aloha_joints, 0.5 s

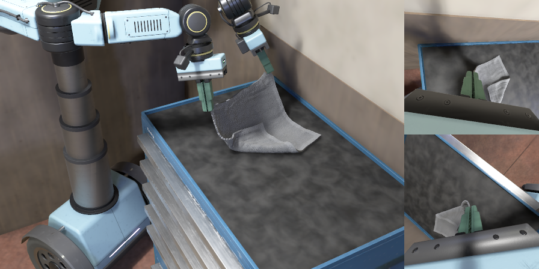R joints 93 12 -92 59 -103 84 -63, 623 -108 143, 27 -12 -95, -91 -36 -21, 2. L joints 98 13 -107 60 -103 74 -85, 657 140 145, 43 22 -88, 66 -74 13, 2. Torso joints 391. Camera 1172 -936 797, -45 66 -60, 83 56 0
[1.717, 0.222, -1.873, 1.047, -1.805, 1.283, -1.487, 0.02, 1.615, 0.217, -1.612, 1.034, -1.805, 1.471, -1.098, 0.02, 0.391]

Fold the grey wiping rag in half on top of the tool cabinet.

[1.842, 0.208, -1.784, 0.937, -1.779, 1.239, -1.699, 0.04, 1.768, 0.194, -1.567, 0.927, -1.840, 1.434, -1.216, 0.03, 0.391]
